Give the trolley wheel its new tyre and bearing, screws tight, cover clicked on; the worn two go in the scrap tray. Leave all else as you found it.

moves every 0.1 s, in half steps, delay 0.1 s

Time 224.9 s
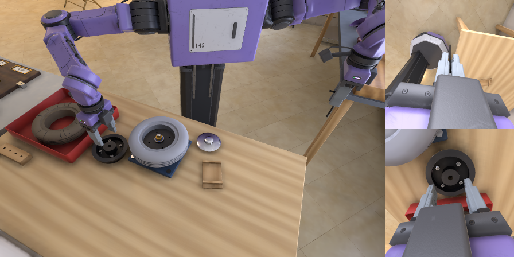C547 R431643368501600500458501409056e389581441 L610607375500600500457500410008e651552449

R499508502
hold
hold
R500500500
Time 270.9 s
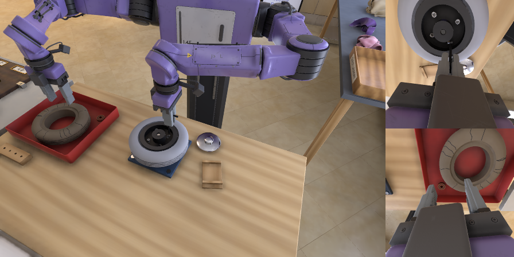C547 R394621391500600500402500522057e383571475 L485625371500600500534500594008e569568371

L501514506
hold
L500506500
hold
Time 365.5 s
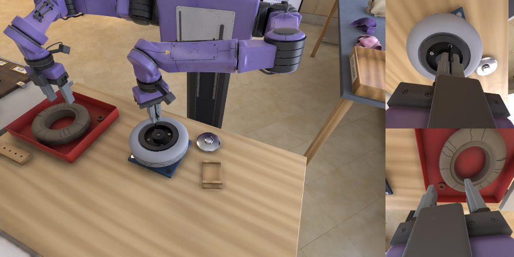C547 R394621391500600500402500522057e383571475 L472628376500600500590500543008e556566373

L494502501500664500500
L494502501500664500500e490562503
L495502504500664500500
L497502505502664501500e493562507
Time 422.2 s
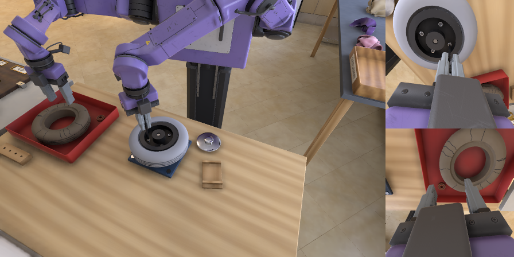C547 R394621391500600500402500522057e383571475 L466625366500600500416500446008e538537392

hold
hold
hold
L500508500
L500514500
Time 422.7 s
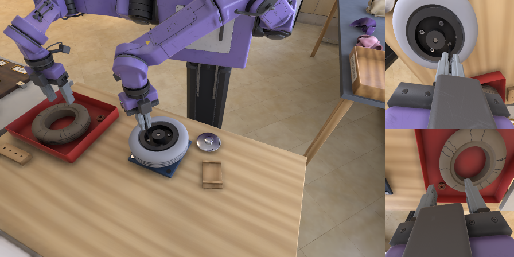C547 R394621391500600500402500522057e383571475 L466625367500600500417500444008e538537392

L500514500
hold
hold
hold
L501504498500470500500e503506495
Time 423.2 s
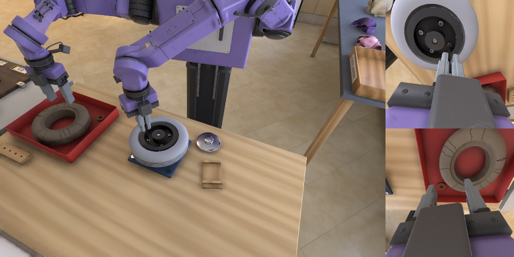C547 R394621391500600500402500522057e383571475 L465627367500600500417500444008e538538392

L501504498500440500500
L501504496500416500500
L501504496500410500500e489494512
L501504496500432500500
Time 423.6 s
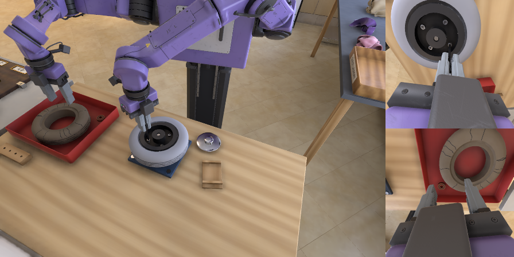C547 R394621391500600500402500522057e383571475 L465627366500600500432500426008e538538393

L500502497500460500500
L501500498500482500500
hold
hold
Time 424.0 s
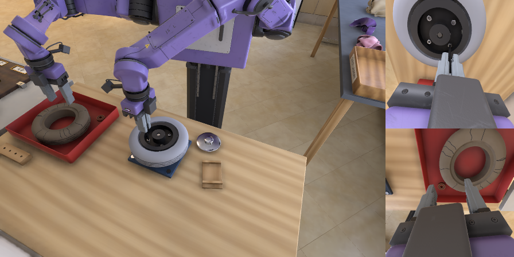C547 R394621391500600500402500522057e383571475 L465627366500600500457500410008e537537393

hold
L502500501500546500500
L502500504500594500500e523518472
L505500503500632500500
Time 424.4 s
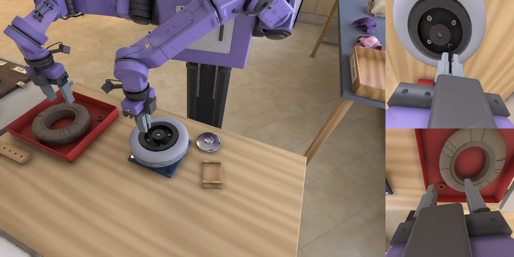C547 R393621391500600500402500522057e383571475 L465627366500600500454500411008e537537393

L507500505500646500500e533532457
L508500503500650500500e532534459
L506500502500652500500e532540459
L507500500500654500500
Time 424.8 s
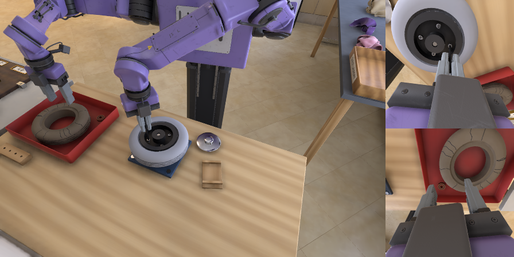C547 R394621391500600500402500522057e383571475 L466627367500600500406500466008e542542387

L506498499500654500500
L507498497500654500500e526546467
L505500496500654500500
L505500496500654500500e524552470
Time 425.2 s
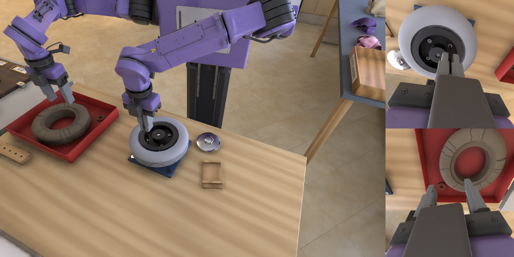C547 R393621391500600500402500522057e383571475 L467627367500600500412500547008e546548382

L503500495500656500500
L503500495500656500500e516552477
L502500494500656500500
L500500493500654500500e512556484
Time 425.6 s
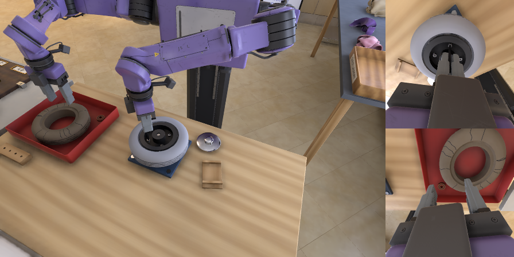C547 R394621391500600500402500522057e383571475 L468627366500600500477500597008e549556377

L500500493500654500500
L497500493500654500500e504552491
L497500493500654500500
L496500495500654500500e501550496
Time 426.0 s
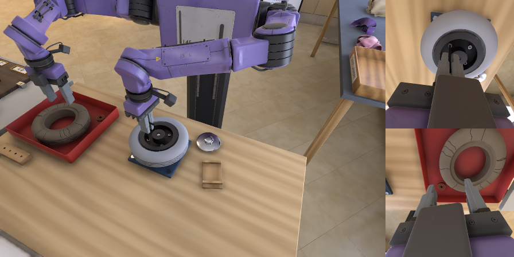C547 R393621391500600500402500522057e383571475 L468627365500600500557500582008e550564375

L495500497499654502500
L494500498500656503500e495552497
L493502500502656501500
L493502503500656500500e495550504
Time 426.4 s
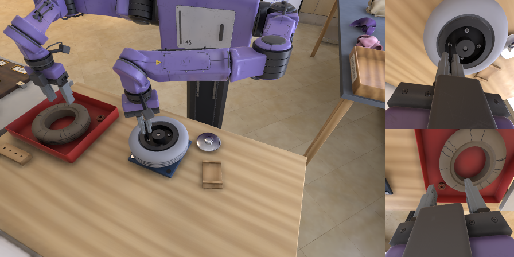C547 R393621391500600500402500522057e383571475 L467627364500600500599500512008e550571375

L495502504500654500500
L495502504500654500500e495548507
L497500505500654500500
L497500505500656500500e494544508
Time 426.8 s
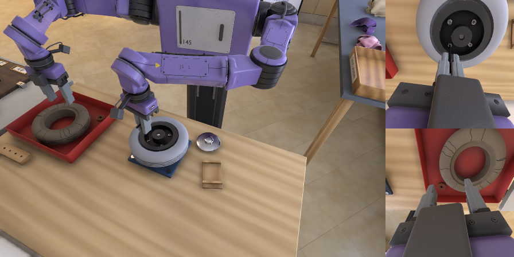C547 R393621391500600500402500522057e383571475 L466627364500600500575500434008e549578375

L497500508500648500500
L498494506500608500500
L500488503500554500500
L501486498502478501500e501492498
